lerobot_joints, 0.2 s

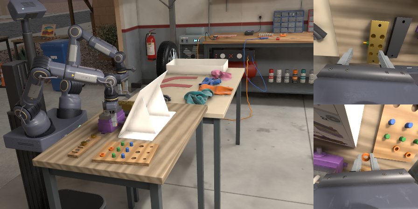R joints 1 40 24 80 -36 72 12, 533 -134 103, 1 0 -100, 34 -94 0, 23. L joints -12 4 -32 113 -20 58 -12, 347 360 112, 0 0 -100, -3 -100 0, 74. Torso joints 509. Base. Camera 1300 -1497 723, -34 88 -33, 94 34 -6
{"right_j1.pos": 1.4, "right_j2.pos": 40.4, "right_j3.pos": 23.8, "right_j4.pos": 80.4, "right_j5.pos": -36.4, "right_j6.pos": 72.1, "right_j7.pos": 12.5, "right_grip.pos": 21, "left_j1.pos": -12.4, "left_j2.pos": 3.9, "left_j3.pos": -32.3, "left_j4.pos": 112.7, "left_j5.pos": -19.7, "left_j6.pos": 58.3, "left_j7.pos": -11.7, "left_grip.pos": 67, "t1.pos": 509.1, "forward.pos": 0.0, "left.pos": 0.0, "turn_left.pos": 0.0}

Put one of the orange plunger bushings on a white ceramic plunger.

{"right_j1.pos": -3.7, "right_j2.pos": 40.2, "right_j3.pos": 26.6, "right_j4.pos": 81.3, "right_j5.pos": -35.9, "right_j6.pos": 74.7, "right_j7.pos": 14.6, "right_grip.pos": 0, "left_j1.pos": -12.4, "left_j2.pos": 3.9, "left_j3.pos": -32.3, "left_j4.pos": 112.7, "left_j5.pos": -19.6, "left_j6.pos": 58.3, "left_j7.pos": -11.7, "left_grip.pos": 67, "t1.pos": 509.1, "forward.pos": 0.0, "left.pos": -0.2, "turn_left.pos": 0.0}
